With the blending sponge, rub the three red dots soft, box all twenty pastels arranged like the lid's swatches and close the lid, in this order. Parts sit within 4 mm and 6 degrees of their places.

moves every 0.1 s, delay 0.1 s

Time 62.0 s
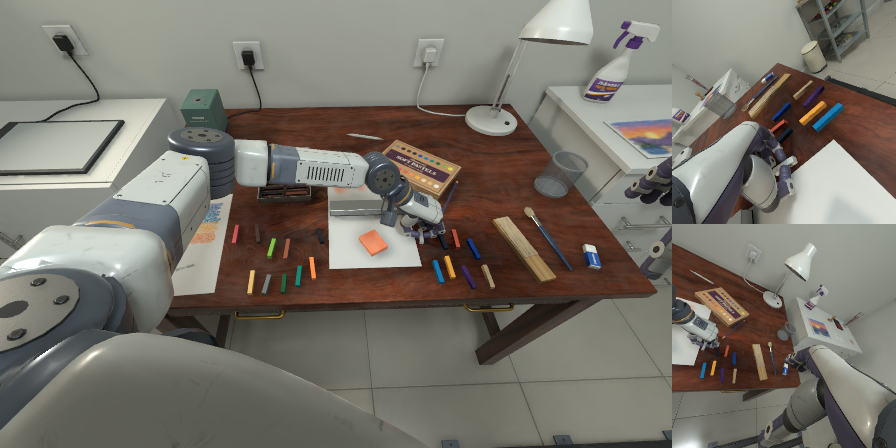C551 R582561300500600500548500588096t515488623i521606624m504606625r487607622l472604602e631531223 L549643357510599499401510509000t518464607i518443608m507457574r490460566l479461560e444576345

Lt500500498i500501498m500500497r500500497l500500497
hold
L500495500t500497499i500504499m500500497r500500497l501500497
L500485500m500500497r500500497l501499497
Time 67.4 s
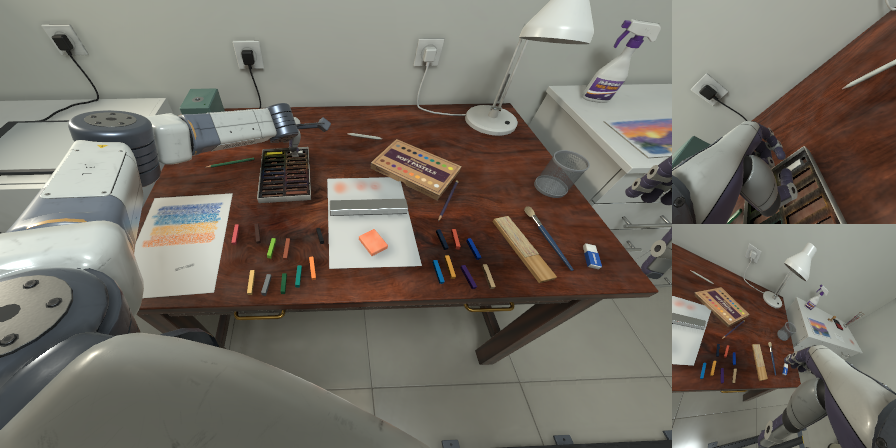C551 R582561300500600500548501588096t515488623i521606624m504606625r487607622l472604602e631531223 L467634431499598519502519402006t518469606i518439608m507457570r490459562l478459555e415565339

L501495432495541504500r500500502l500500502
L502501431495542504500
L503502432495543504500
L502502434495541504500m499500501l501502502
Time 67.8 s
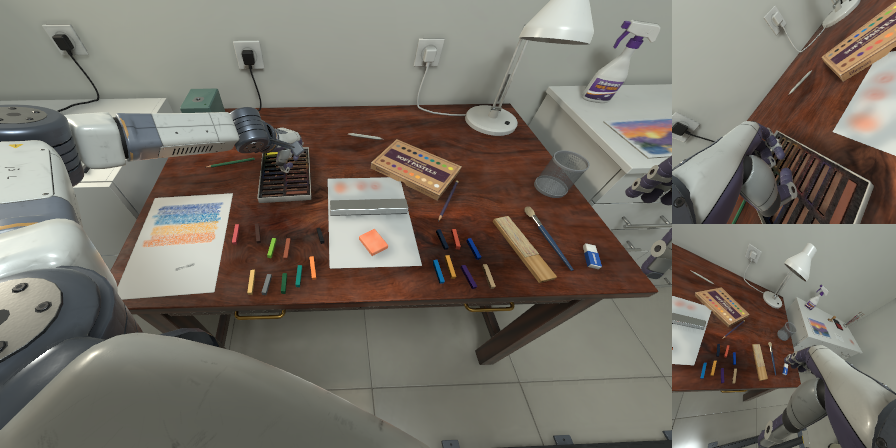C551 R582560300500600500548500588096t515488623i521606624m504606625r487607622l472604602e631531223 L468630406501599513451512413006t518468606i518439608m507457573r490460566l478459558e396558328

L502501435495540504500
L502501434494541504500l500501500
L502501434494541504500l500500499
L503503438495538503500l500499500
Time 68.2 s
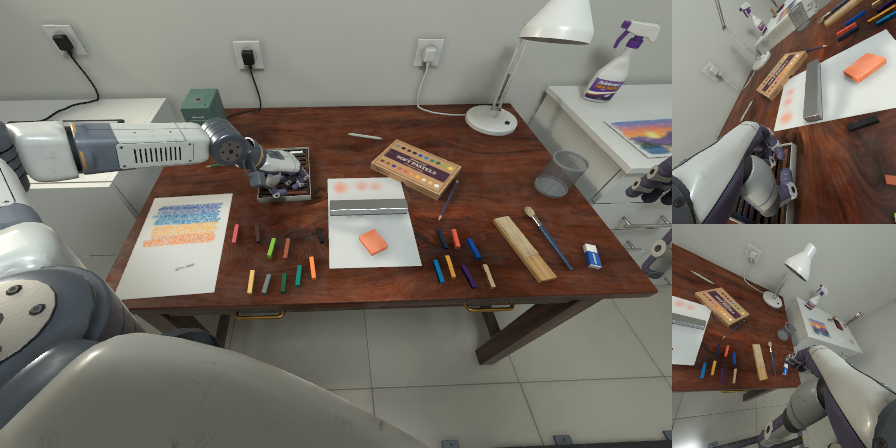C551 R582560300500600500548500588096t515488623i521606624m504606625r487607622l472604602e631531223 L468630380500600506412503452006t518468606i518438608m506457574r490460566l479461560e386555319

L503506445496534503500l500500501
L502511460496525502500
L501515475497515502500
L500514488498508501500
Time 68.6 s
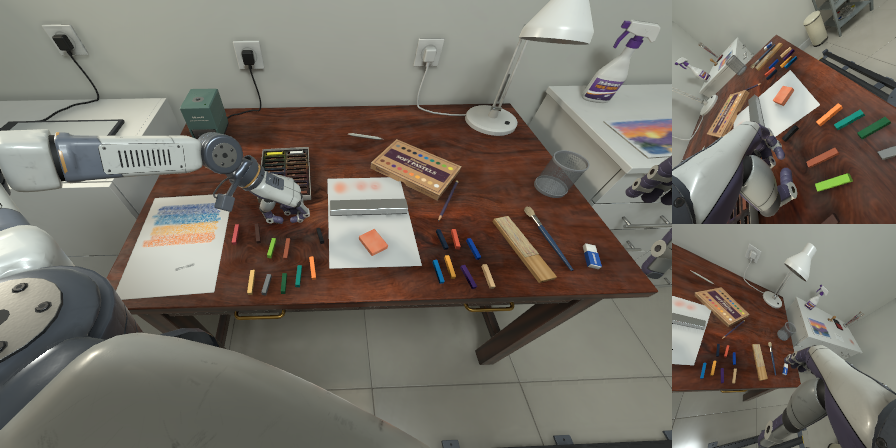C551 R582560300500600500548500588096t515488623i521606624m504606625r487607622l472604602e631531223 L469633357497600501400497498006t518468606i518438608m506457574r490460566l478461560e384555316

L500509495
L500504499
hold
hold
